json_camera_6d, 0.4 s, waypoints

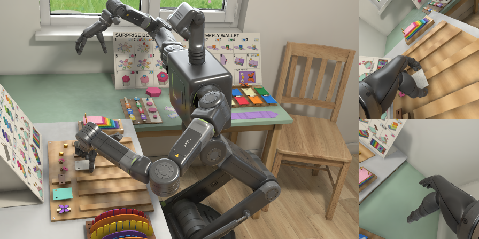R -389 -304 2054, -10 86 50, -94 8 -33, 96, tips 15 -12 123, 21 106 124, 4 106 125, -13 107 122, -28 104 102. L -337 164 1733, -11 85 51, 26 52 -81, 63, tips 15 -8 125, 24 -86 126, 7 -86 125, -10 -40 66, -21 -39 60. Base. Camera 1060, 10 -86 -50
{"right": {"position": [-0.389, -0.304, 2.054], "rotation": [0.327, 0.502, -0.801, -0.940, 0.084, -0.331], "gripper": 0.096, "thumb": [0.015, -0.012, 0.123], "index": [0.021, 0.106, 0.124], "middle": [0.004, 0.106, 0.125], "ring": [-0.013, 0.107, 0.122], "little": [-0.028, 0.104, 0.102]}, "left": {"position": [-0.337, 0.164, 1.733], "rotation": [0.959, -0.046, 0.280, 0.263, 0.520, -0.813], "gripper": 0.063, "thumb": [0.015, -0.008, 0.125], "index": [0.024, -0.086, 0.126], "middle": [0.007, -0.086, 0.125], "ring": [-0.010, -0.040, 0.066], "little": [-0.021, -0.039, 0.060]}, "base": [0.000, 0.000, 0.000]}

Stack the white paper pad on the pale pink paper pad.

{"right": {"position": [-0.389, -0.304, 2.054], "rotation": [0.327, 0.503, -0.800, -0.940, 0.084, -0.331], "gripper": 0.096, "thumb": [0.015, -0.012, 0.123], "index": [0.021, 0.106, 0.124], "middle": [0.004, 0.106, 0.125], "ring": [-0.013, 0.107, 0.122], "little": [-0.028, 0.104, 0.102]}, "left": {"position": [-0.337, 0.164, 1.732], "rotation": [0.958, -0.050, 0.284, 0.268, 0.518, -0.812], "gripper": 0.055, "thumb": [0.015, -0.010, 0.125], "index": [0.024, -0.081, 0.125], "middle": [0.007, -0.079, 0.125], "ring": [-0.010, -0.040, 0.066], "little": [-0.021, -0.039, 0.060]}, "base": [0.000, 0.000, 0.000]}
